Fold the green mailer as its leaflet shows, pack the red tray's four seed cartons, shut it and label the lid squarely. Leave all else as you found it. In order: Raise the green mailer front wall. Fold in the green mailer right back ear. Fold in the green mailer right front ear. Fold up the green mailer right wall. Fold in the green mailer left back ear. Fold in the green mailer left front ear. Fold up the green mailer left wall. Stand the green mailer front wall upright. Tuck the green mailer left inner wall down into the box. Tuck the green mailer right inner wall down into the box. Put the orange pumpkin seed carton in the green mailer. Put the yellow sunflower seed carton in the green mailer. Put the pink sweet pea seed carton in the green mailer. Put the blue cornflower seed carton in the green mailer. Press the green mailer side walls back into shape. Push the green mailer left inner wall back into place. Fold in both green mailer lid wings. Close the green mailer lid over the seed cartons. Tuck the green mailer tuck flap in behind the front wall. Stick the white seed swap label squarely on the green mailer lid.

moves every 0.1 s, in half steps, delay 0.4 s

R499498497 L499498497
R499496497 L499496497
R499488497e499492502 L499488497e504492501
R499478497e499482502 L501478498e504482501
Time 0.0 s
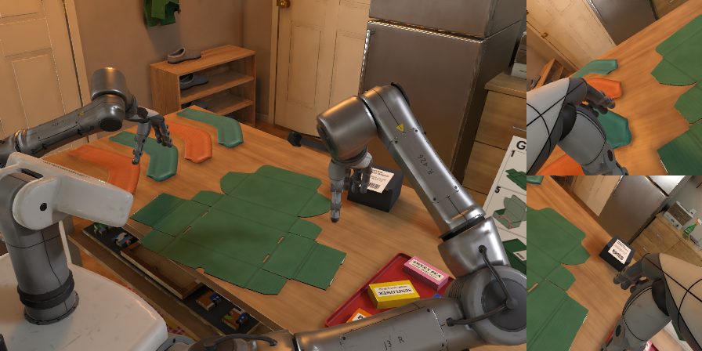C530 R540628446500600500545500590104t509490633i525612635m507613635r489613631e578618365 L428645526500600500456500410104t509510633i525388635m506387635r489387631e340637484

R499468497e501474504 L499468497e504472501
R501460498e501464504 L499460497e504464501
R500454500e499456502 L499452497e504456501
R499450497e498456506 L501448498e508456503
R499450497e498458506 L498450499e506458502
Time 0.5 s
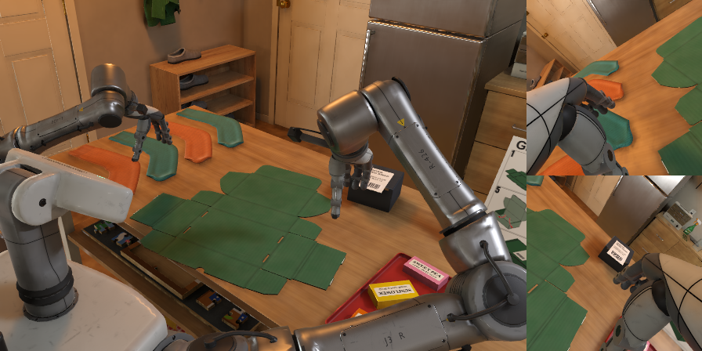C530 R540625446500600500545500590104t509490633i525612635m507613635r489613631e578616365 L428642526500600500456500410104t509510633i525388635m506387635r489387631e340635484

R498452499e499460504 L498454499e505460504
R499462497e499466504 L499462497e504466501
R499466497e501470503 L499466497e504468501
R499462497e501464503 L501462498e504464501
R499456497e501458503 L501456498e504460501
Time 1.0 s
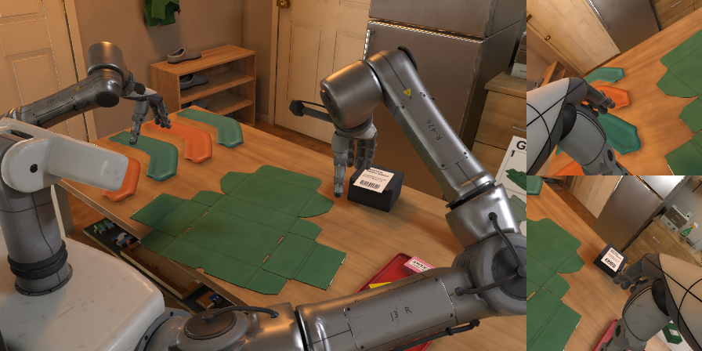C530 R540613446500600500545500590104t509490633i525612635m507613635r489613631e578605366 L428630526500600500456500410104t509510633i525388635m506387635r489387631e341624485

R499454497e499456502 L499452497e504456501
R499456497e499460504 L499456497e504460501
R499458497e499464504 L499458497e504464501
R499464497e501468504 L499464497e504468501
R501460498e501464504 L498460499e504464501
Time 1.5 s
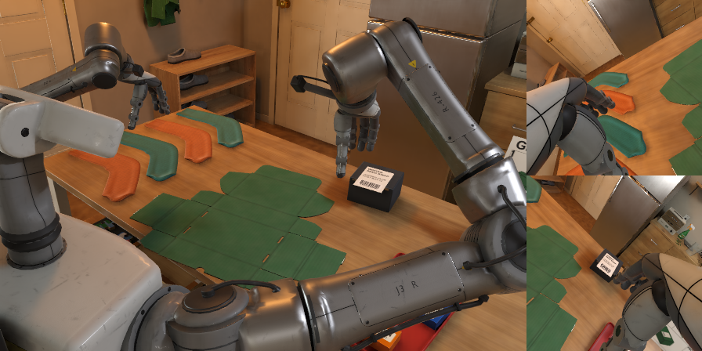C530 R540602446500600500545500590104t509490633i525612635m507613635r489613631e578595366 L428619526500600500455500410104t509510633i525388635m506387635r489387631e341614485

R499456497e501458503 L499456497e504458501
R499454497e499456502 L499454497e504456501
R499458497e499460502 L499458497e504460501
R499458497e499464504 L499458497e504462501
R498464499e501468504 L499464497e504468501
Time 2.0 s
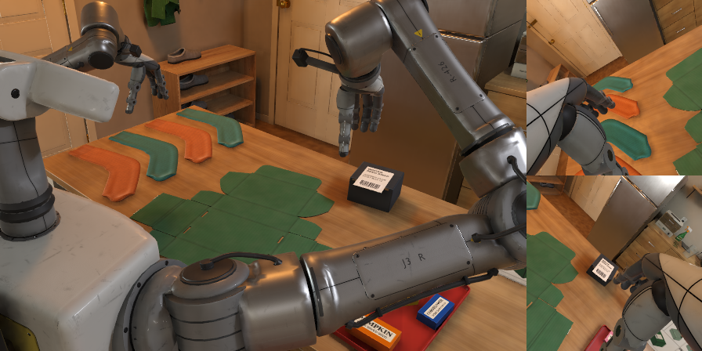C530 R540592446500600500545500590104t509490633i525612635m507613635r489613631e578584366 L428609527500600500456500410104t509510633i525388635m506387635r489387631e341603485

R499462497e501464504 L499462497e504466501
R499456497e501458503 L499456497e504458501
R499450497e499456502 L499450497e504454501
R499458497e499462504 L499458497e506462502
R499464497e501468504 L499462497e506468502
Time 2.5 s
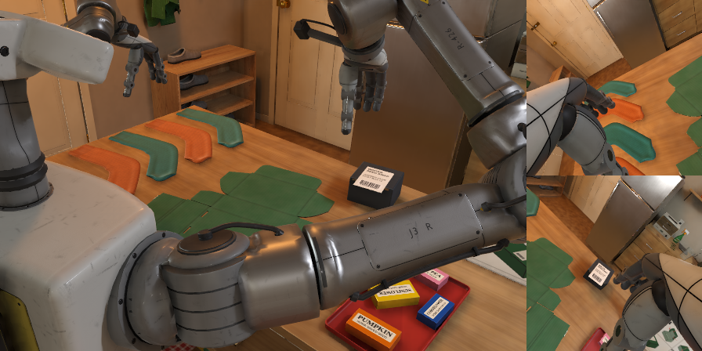C530 R540581446500600500545500590104t509490633i525612635m507613635r489613631e578573366 L428598526500600500456500410104t509510633i525388635m506387635r489387631e340592484

R501466498e501466503 L501466498e504466501
R501470498e502466501 L501470498e500466500
R499480497e499476502 L499478497e501478503
R499490497
R499496497
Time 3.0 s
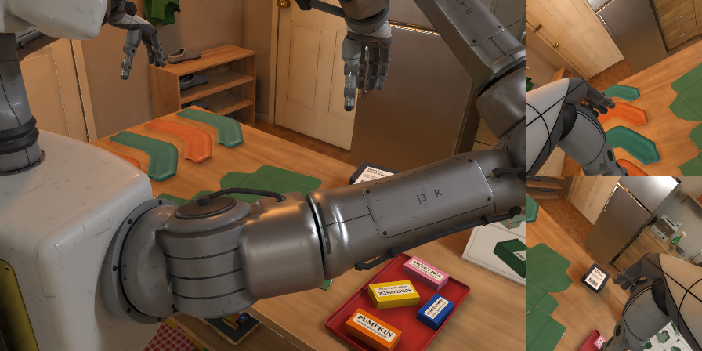C530 R540570446500600500545500590104t509490633i525612635m507613635r489613631e578563366 L428587526500600500456500410104t509510633i525388635m506387635r489387631e341582484

hold
hold
hold
hold
B498506495
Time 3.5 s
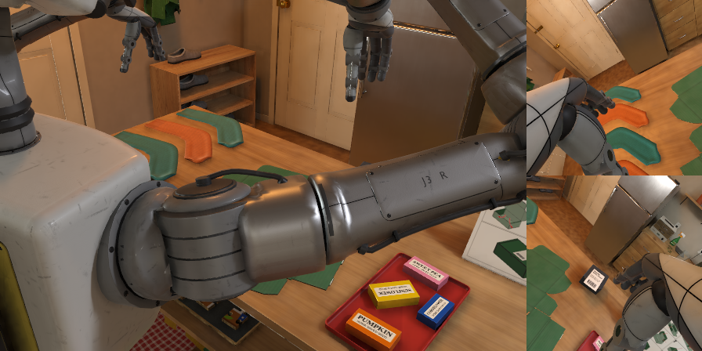C530 R540567446500600500545500590104t509490633i525612635m507613635r489613631e578557365 L428584526500600500456500410104t509510633i525388635m506387635r489387631e340577484

B493517485
B487531473
B483543464
B480551457
B478555453
B479554454
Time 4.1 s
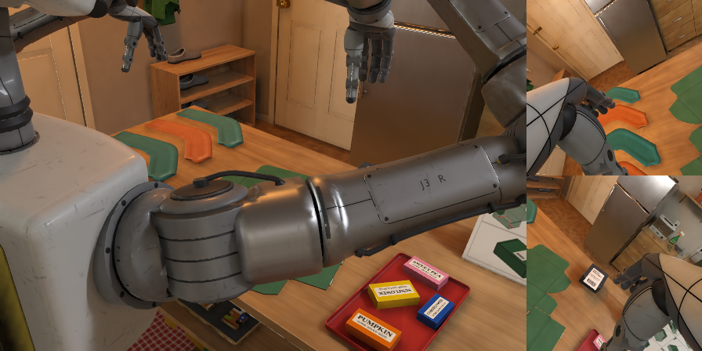C530 R540568445500600500545500589104t509490633i525612635m507613635r489613631e575557362 L429584527500600500455500411104t509510633i525388635m506387635r489387631e339576486

B482548459
B485538467
B490526478
B495512490
hold
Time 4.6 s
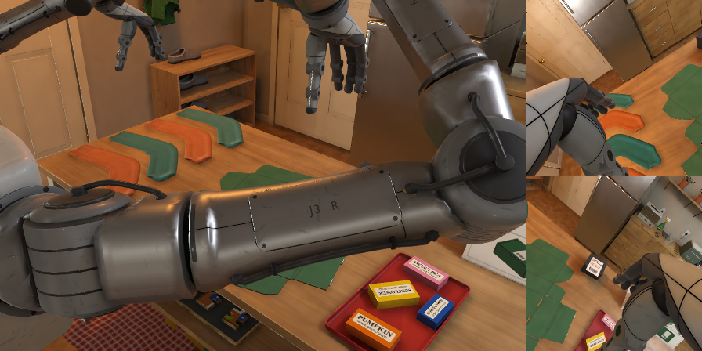C530 R523567429500600500559500581104t509490633i525612635m507613635r489613631e548557342 L426584527500600500441500419104t509510633i525388635m506387635r489387631e333576501

hold
hold
hold
hold
R494498500
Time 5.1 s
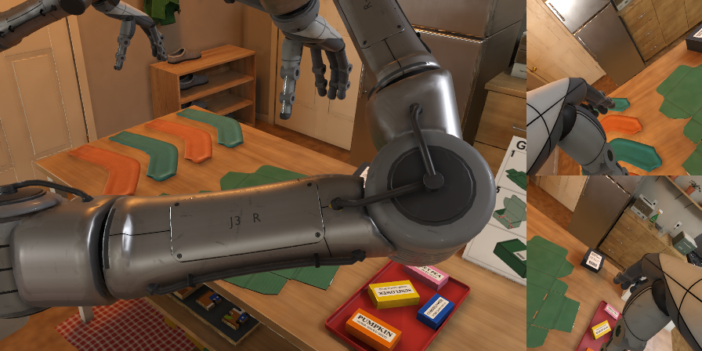C530 R516567424500600500565500576104t509490633i525612635m507613635r489613631e534558335 L426584528500600500435500424104t509510633i525388635m506387635r489387631e332577508

R492506504502500505500
R484516509504500514500e502512505
R471526517507500523500e502514505
R454534529510500533500e504522506
R438540534512502546500e504528506
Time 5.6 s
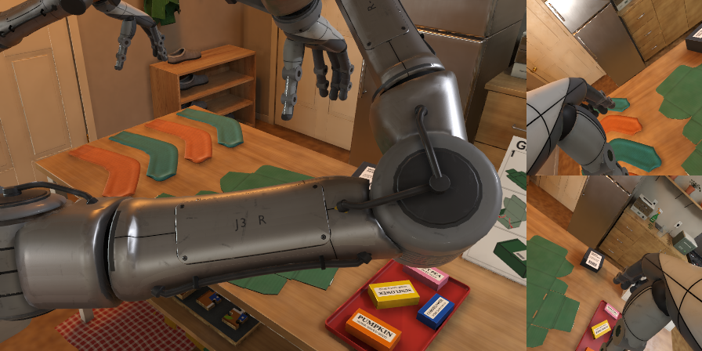C530 R516567423500600500565500576104t509490633i525612635m507613635r489613631e534557335 L426584528500600500435500424104t509510633i525388635m506387635r489387631e332576508

R424542537511506559500e505534504
R414540540511510572500e506546506
R410534541510516586500e505552504
R407522542505526601500e504556499
R415510545497536613500e502560501
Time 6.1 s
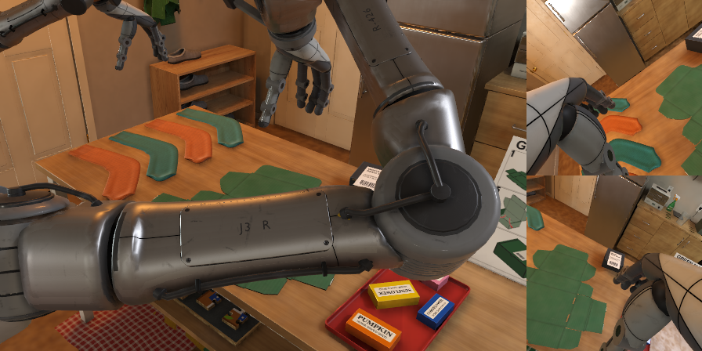C530 R506575430475597506564511576104t509490633i525612635m506613635r489613631e535562336 L427584528500600500435500424104t509510633i525388635m506387635r489387631e332576508

R432498551489544623500e501572503 L499498497
R461490558479552635500e499574496
R501492566468560643500e496576492
R540476575464566648500e494576494
R576452579464568653500e492564504
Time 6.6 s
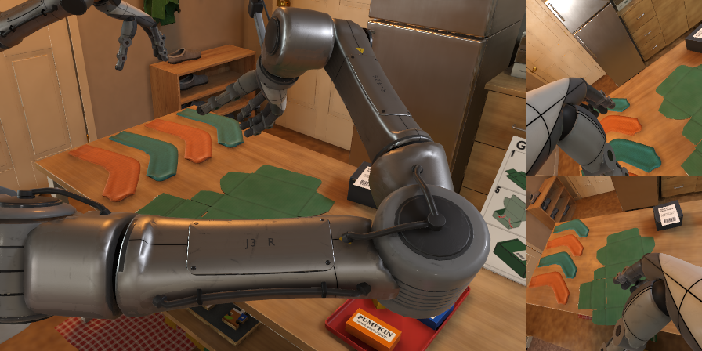C530 R481580442416550522550556566104t509490633i525612635m506613635r489613631e536574337 L427584528500600500435500424104t509510633i525388635m506387635r489387631e332576508

R609448578463566656500e493552508
R636476572460564660500
R652522563457564661500
R653572548455562662500
R640618529455562660500
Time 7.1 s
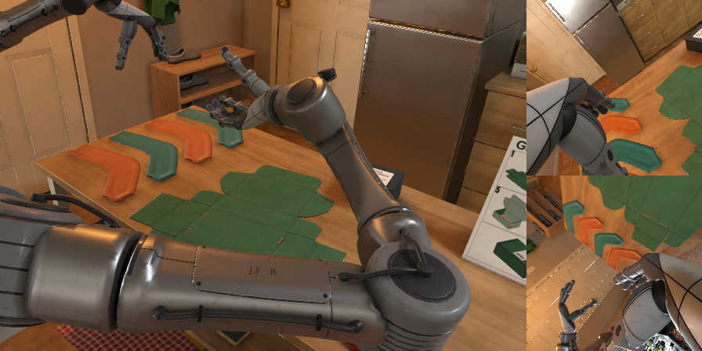C530 R485570463442455568473589535104t509490633i525612635m506613635r489613631e535590336 L427584528500600500435500424104t509510633i525388635m506387635r489387631e332576508

R616654508455562654500
R582682488454562647500
R550694471452564638500
R516694455450564627500
R489684441450562614500
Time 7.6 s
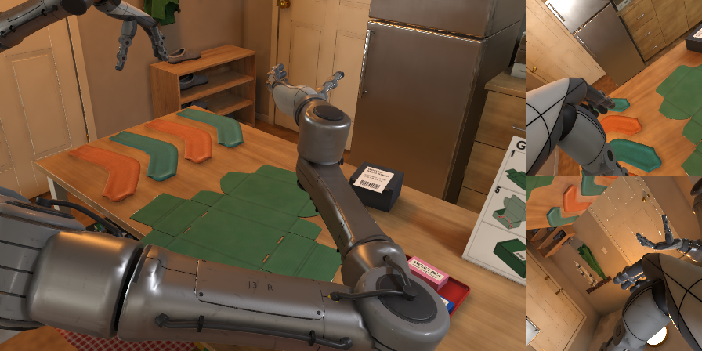C530 R527581479550488586414507551104t509490633i525612635m506613635r489613631e533602339 L427584528500600500435500424104t509510633i525388635m506387635r489387631e332577508

R466666433449560599500e488528511
R454638431450558584500e489524513
R469578455461552558500
R491516489472542533500
R504484508480536516500
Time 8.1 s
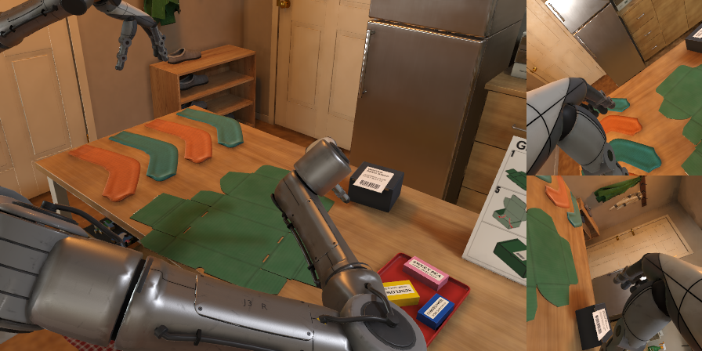C530 R538635469540584538482467593104t509490633i525612635m506613635r489613631e530613340 L427584528500600500435500424104t509510633i525388635m506387635r489387631e332577508

R503480510485530512500e496496549
R501484504489522507500e494500542
R499486502492516504500e496498530
R498490499495510502500e497498520
hold
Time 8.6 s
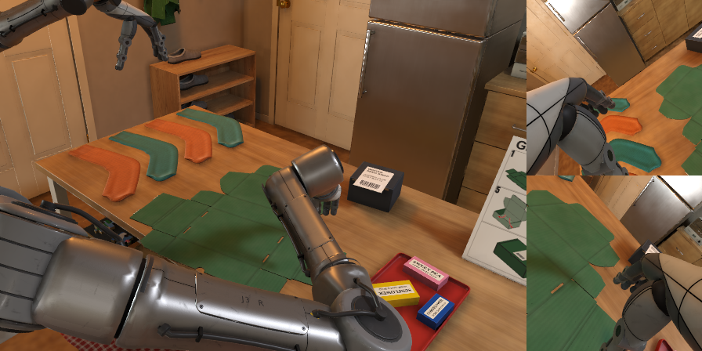C530 R531653460502600500534499594104t509490633i525612635m506613635r489613631e528615348 L427584528500600500435500424104t509510633i525388635m506387635r489387631e332576508

hold
R501498498
hold
hold
hold
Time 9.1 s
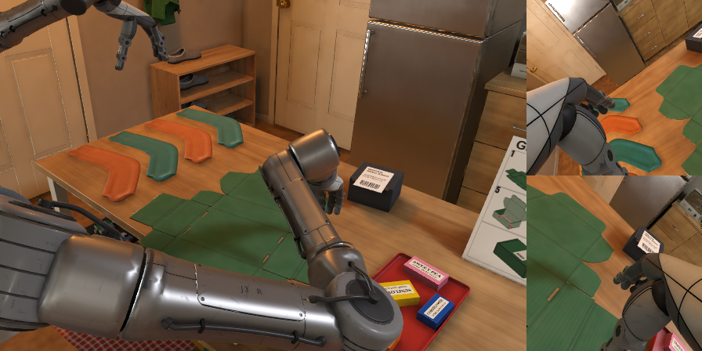C530 R531651461497600494546507589104t509490633i525612635m506613635r489613631e527615353 L427584528500600500435500424104t509510633i525388635m506387635r489387631e332577508

hold
R499496496
hold
R499498496
hold
R499498497
Rt500502501i500497501m500497500r500497500 L503514492500498500500t500497501i500503501m500503500r500503500
Rt501505501i500495501m500495500r500495500 L510554482500494500500t501495501i500505501m500505500r500505500
Rt501505500m500495500r500495500 L518592472497492501500m500505500r500505500
Rt501505500i500497500m500495500r500495500 L521608469497492501500t501496500i500503500m500505500r500505500
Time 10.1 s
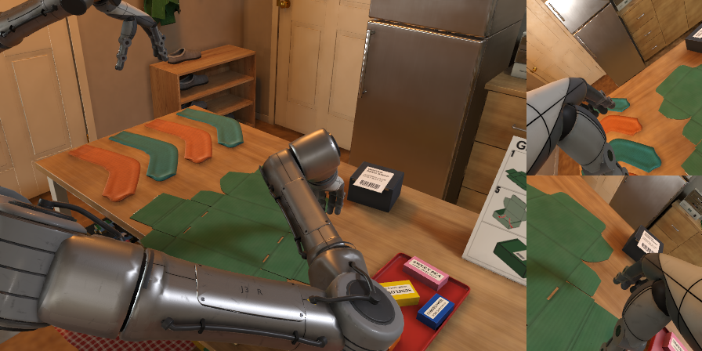C530 R531651460497600494546507589104t509490633i525612635m506613635r489613631e527615353 L427584528500600500435500424104t509510633i525388635m506387635r489387631e332577508

Rt501504500i500497499m500495500r500496500 L521606469497490501500t501497499i500503499m500505500r500504500
Rr500497500 L520604467497490501500t501497500r500503500
Rt500506501i500499500m500499500 L520606467497490501500t500494501i500503500
Rt500501500i500499500 L519606469497490501500t500499500i500501500
Rt500499500 L521606469497492501500
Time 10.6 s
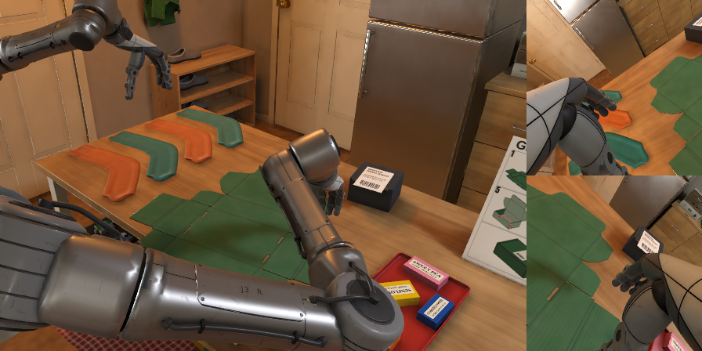C530 R531651460497600494546507589095t510496634i525607636m506607635r489607631e528615353 L430601524499600499439498421095t510504634i525393636m506393635r489393631e333585508

L521606469497492501500
R500510500 L521606469499490502500e527562484
R501538503m500499500 L519604469499490502500
R502562505 L518604472497492501500
R504572508 L515600480498494499500
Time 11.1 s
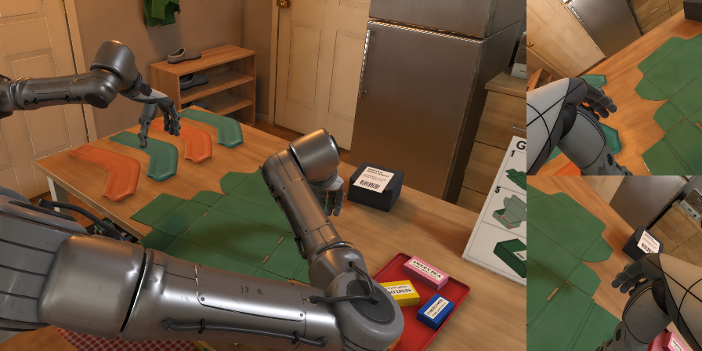C530 R531651460497600494546507589088t510499634i525603635m506604635r489605631e528615353 L436632515498600496447495415088t510501634i525397635m506397635r489395631e337603506

R502568505 L513592487500496500500
R501554503 L506580494
R500538500 L503562499e503526486
R498526499 L500544500e499516491
R498520499 L498526499e500510494
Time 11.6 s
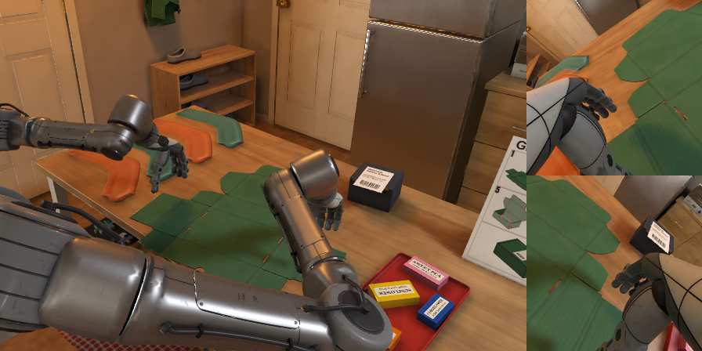C530 R532664462497600493546507589089t510498634i525603635m506603635r489605631e525620354 L441659509497600494454493411088t510501634i525397635m506397635r489395631e342619500

R498510499 L498512499
Rm500501501
Lm500499501
hold
R493504489497502503500m501502501 L497504497497502501500
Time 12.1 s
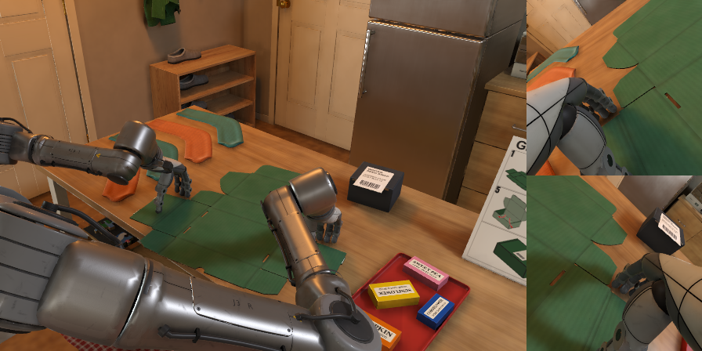C530 R532672462497600494546506589089t510498634i525603635m506603635r489605631e522625354 L442672508497600495454494411088t510501634i525397635m506397635r489395631e343626497

R483502469497508503500 L493500491497506501500
R472500452497512501500 L491498489496512501500
R465500443497516501500m500496501 L494500492496516501500m500500501
R465500441497518501500m500496501 L498500495497518501500
R465502443497518503500m500496500 L501500498497518501500m501502501
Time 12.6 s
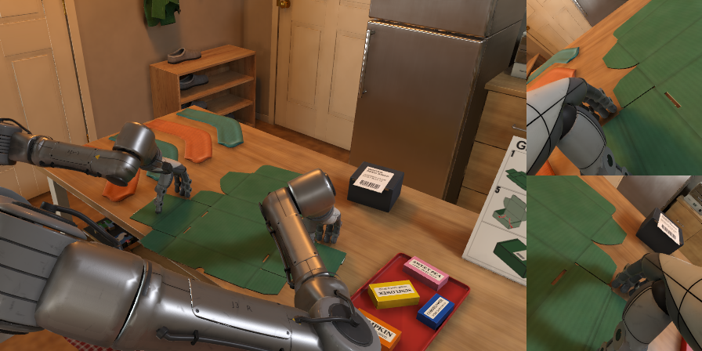C530 R531672461497600495547506588091t510498634i525603635m506607635r489605631e522626353 L442672508497600496453495412088t510501634i525397635m506396635r489395631e343626496

R465502448497518503500 L503500499498518499500m501503501
R469502454497516501500m499497500e496510475 L503500499498516499500
R476502464497512501500m499497500 L503500497497512501500m501501500
R488502481 L501500496497508501500m502501500
hold
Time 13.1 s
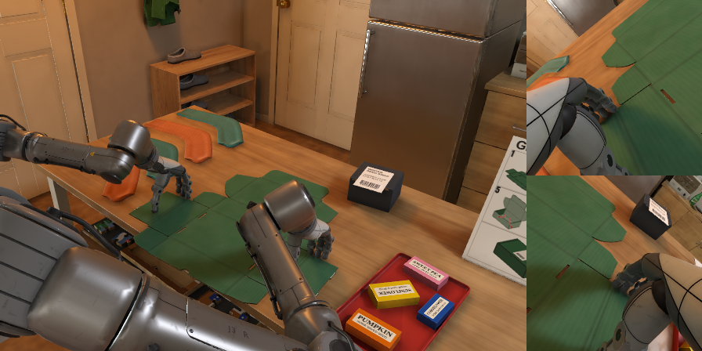C530 R523672448496600496559506580090t510498634i525604635m507605636r489605631e521631342 L441672508496600495441494419089t510501634i525397635m506395636r489395631e339624497

hold
R492470499500500500500 L507470504499502497500m501500500
R478444503503500499500 L514442513503506492500
R445448506509500493500m500500501 L524444527507512486500m500499500
R409474507513500487500m500501500 L530468536512518479500m499499500e490490503
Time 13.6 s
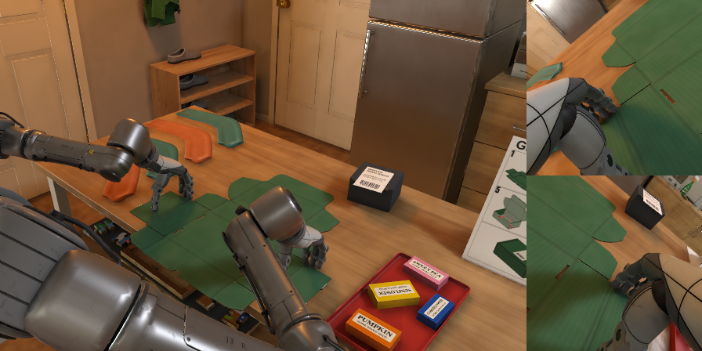C530 R519672442496600496565506576089t510498634i525603635m507604635r489605631e520632338 L442672507496600496435494424088t510501634i525397635m507397635r489395631e338623498

R391490505516500484500m500502500 L534482541514520473500e488498498
R388494506516498484500 L536486544514522473500
R388494506517498487500 L536488544514522473500
R388494506517498487500e453546545 L538488543514520471500
R388496506518500485500e451542549 L536488542514520471500
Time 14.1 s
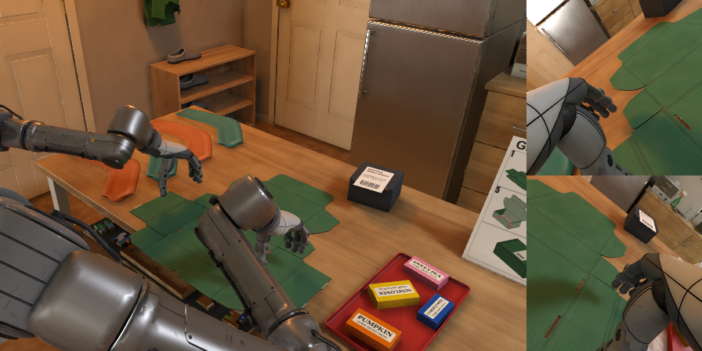C530 R509663443501600502565498576089t510498634i525603635m506603636r489605631e518634341 L447663513505600500429504429088t510501634i525397635m507397636r489395631e337619500

R392500505516500484500e446542551 L536488542514520471500
R421516502512498489500e456534529 L536488542514520471500
R453534501506498496500e472524503 L538490543514520471500
R482538498503500499500e486514491 L540488543516522472500
R494530498 L540488543516522472500
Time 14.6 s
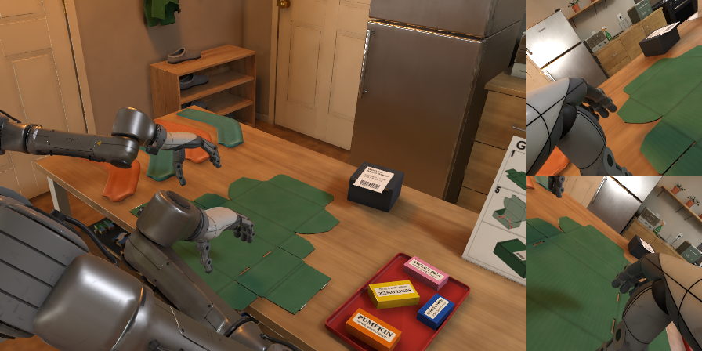C530 R478661446516597519563475574089t510498634i525603635m506604636r489605631e506647350 L460659526532594509421532448088t510501634i525397635m507396636r489395631e335621498

R501520498 L538488543514520471500
R501514498 L538490543514520473500
R499510497 L540490543514520473500
L540492543514520473500
L541500542514520473500
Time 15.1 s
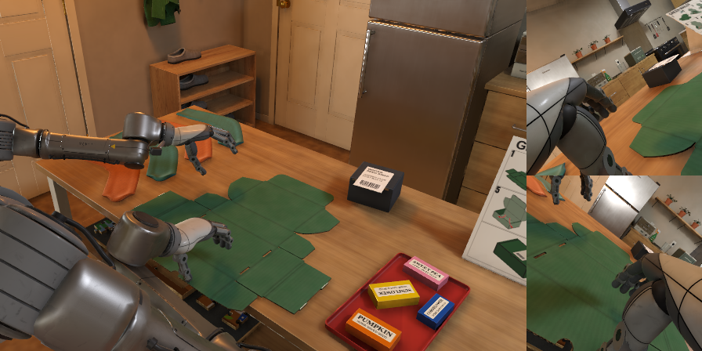C530 R469668447520595524561469573090t510498634i525603635m506604636r489605631e499653353 L471656538556582512423556469088t510501634i525397635m507396636r489395631e339624497

L537510534512516477500
L526526515507510486500
L515540499
L506528494501500498500
Rt500501499
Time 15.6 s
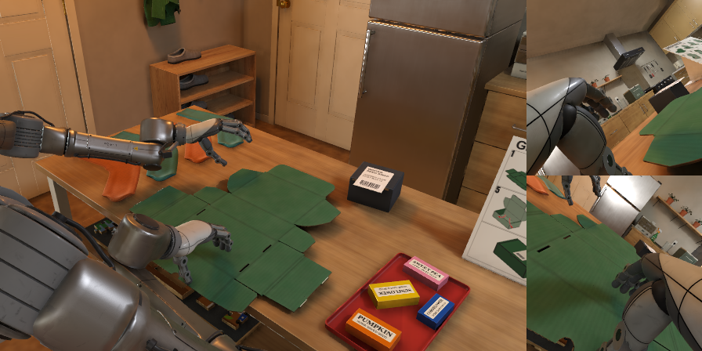C530 R469670447520595523561470573089t510498634i525603635m506604636r489605631e499653352 L482655550576565508436576491088t510501634i525397635m507396636r489395631e355622499

hold
R501502498 L499498497
hold
L502498494t500498500i500502500m500501500r500502500
Rt500501501 L520490479t501494500i500506500m500505500r500505500
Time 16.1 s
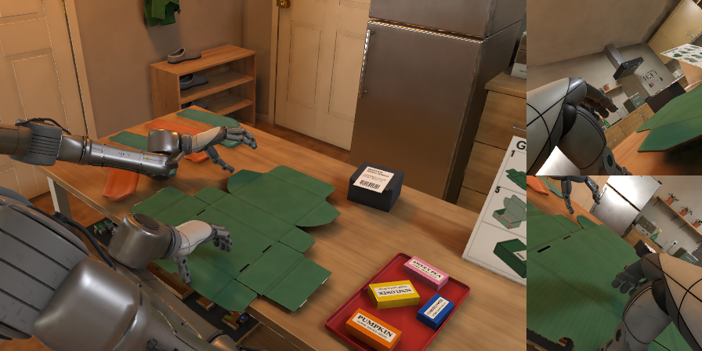C530 R469670447519595523561470573089t510498633i525603635m506604636r489605631e499653352 L485661551579561507439579494088t510501634i525397635m507396636r489395631e366625496

L536486462t501491500i500509500m500508500r500509500
L538488458501506496500t502490500i500510500m500510500r500510500
R501502498500500500500 L529494466501512492500t501495500i500505500m500505500r500505500
R496504507491500507500 L509486480501514490500t501496500i500504500m500505500r500505500
R491506514482500515500 L494476487500516487500t500496500i500503500m500501499
